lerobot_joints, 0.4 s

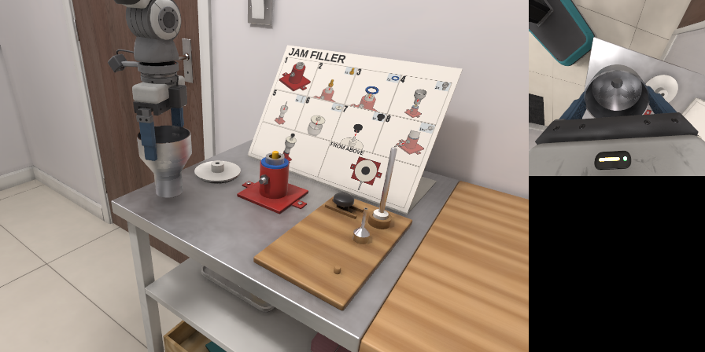R joints -38 29 112 0 39 67, 445 300 969, 0 -1 -100, 48 88 -1, 99. Torso joints 555. Camera 455 -395 1241, 24 86 -45, 97 -25 3
{"j1.pos": -38.0, "j2.pos": 29.1, "j3.pos": 111.9, "j4.pos": -0.4, "j5.pos": 39.4, "j6.pos": 67.2, "grip.pos": 90, "t1.pos": 554.9}

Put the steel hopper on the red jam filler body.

{"j1.pos": -33.6, "j2.pos": 27.4, "j3.pos": 101.7, "j4.pos": -0.1, "j5.pos": 51.7, "j6.pos": 47.1, "grip.pos": 81, "t1.pos": 555.0}
